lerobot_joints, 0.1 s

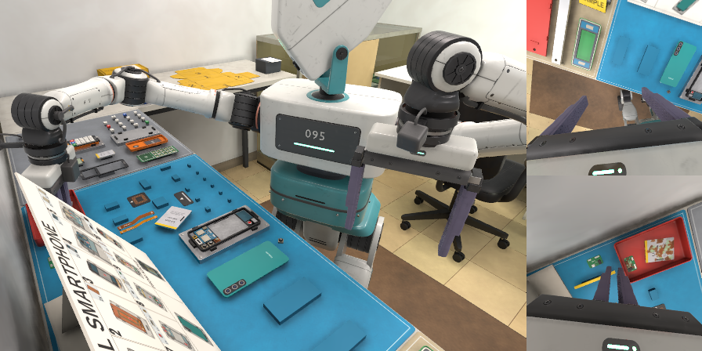R joints 118 55 -111 76 -82 95 -104, 527 -429 48, 7 -9 -99, -84 -54 0, 15. L joints 130 45 -95 100 -58 107 -122, 393 214 171, 0 0 -100, 0 -100 0, 128. Torso joints 209. Base. Camera 840 198 514, -77 -37 -52, -44 90 0
{"right_j1.pos": 118.2, "right_j2.pos": 55.1, "right_j3.pos": -110.7, "right_j4.pos": 76.4, "right_j5.pos": -81.6, "right_j6.pos": 94.7, "right_j7.pos": -104.4, "right_grip.pos": 11, "left_j1.pos": 130.1, "left_j2.pos": 44.9, "left_j3.pos": -95.5, "left_j4.pos": 99.6, "left_j5.pos": -57.6, "left_j6.pos": 107.3, "left_j7.pos": -121.5, "left_grip.pos": 100, "t1.pos": 208.9, "forward.pos": 0.0, "left.pos": 0.0, "turn_left.pos": 0.0}

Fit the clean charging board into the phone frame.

{"right_j1.pos": 116.9, "right_j2.pos": 51.8, "right_j3.pos": -111.0, "right_j4.pos": 71.2, "right_j5.pos": -80.7, "right_j6.pos": 91.8, "right_j7.pos": -124.3, "right_grip.pos": 11, "left_j1.pos": 130.1, "left_j2.pos": 44.9, "left_j3.pos": -95.5, "left_j4.pos": 99.5, "left_j5.pos": -57.6, "left_j6.pos": 107.3, "left_j7.pos": -121.6, "left_grip.pos": 100, "t1.pos": 208.8, "forward.pos": 0.0, "left.pos": 0.0, "turn_left.pos": 0.0}
